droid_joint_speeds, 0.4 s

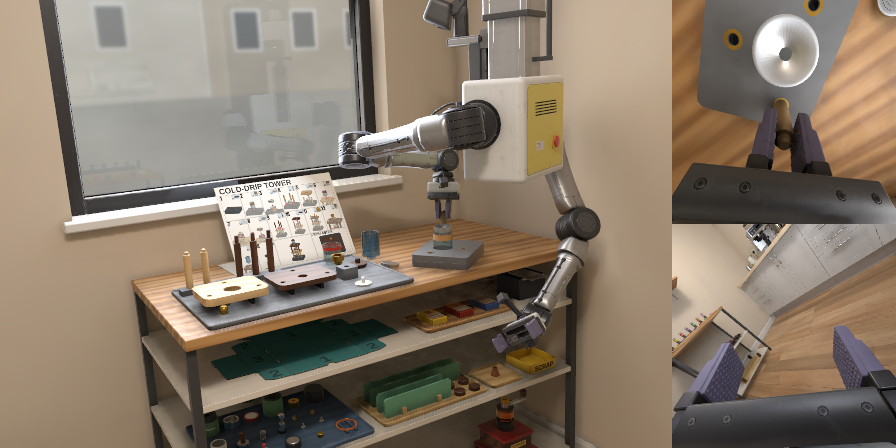R joints -29 -6 -57 58 -60 44 -129, -98 238 682, -7 100 5, 85 8 -52, 94. L joints 81 0 -106 118 86 -90 48, 259 -40 931, -9 25 -96, 95 32 0, 19. Torso joints 450. Base. Camera -733 1728 1344, 62 -76 -21, -78 -62 -6

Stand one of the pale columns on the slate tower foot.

[0.00, 0.00, 0.00, 0.00, 0.00, 0.00, 0.00, 0.00, 0.01, -0.02, -0.01, -0.01, 0.01, -0.02, 0.01, 0.66, 0.000, 0.000, 0.000, 0.000]
